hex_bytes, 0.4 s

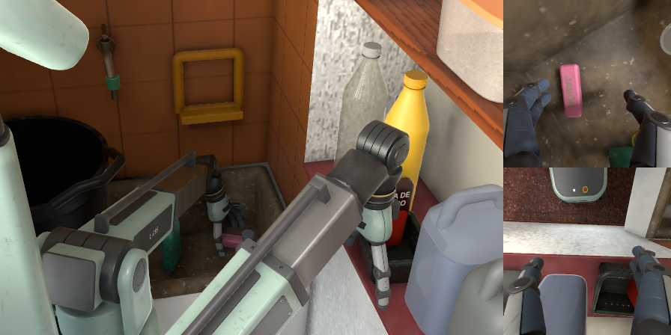R 202 736 756, 0 100 0, -31 0 95, 126, tips 0 -75 146, 12 74 147, -12 74 147. L -31 1171 1315, 27 96 -2, -32 7 -95, 110, tips 0 64 146, 12 -63 147, -12 -63 147. Camera 1228, 1 58 82, 100 -2 0

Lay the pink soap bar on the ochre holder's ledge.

8008008008008008000008008008008008008008008008007C27BF7F07F3687CCE1A68008008008007F18028007F1802
